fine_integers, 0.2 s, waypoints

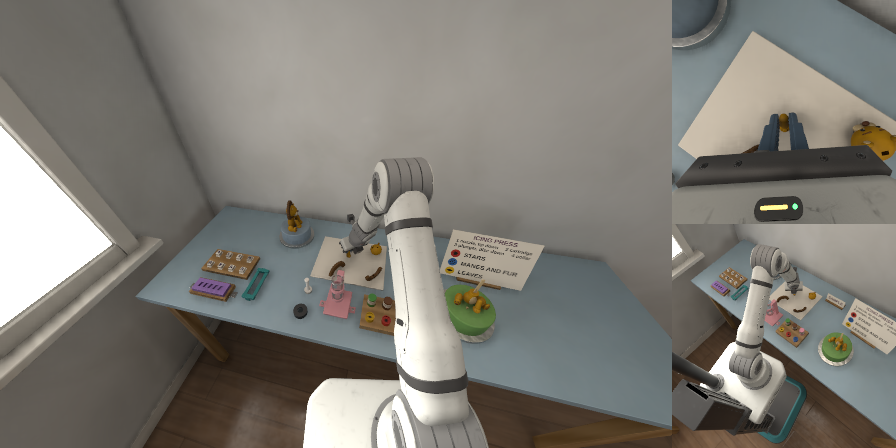R 671 115 49, 38 21 -90, 45 -89 -2, 13. Base. Camera 8 152 778, 75 2 -66, 3 -100 0
67075,11522,4937,-28717,-6813,-6499,1272,0,0,0

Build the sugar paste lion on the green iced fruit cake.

66130,9495,8937,-28691,-6653,-6426,1205,16,0,2
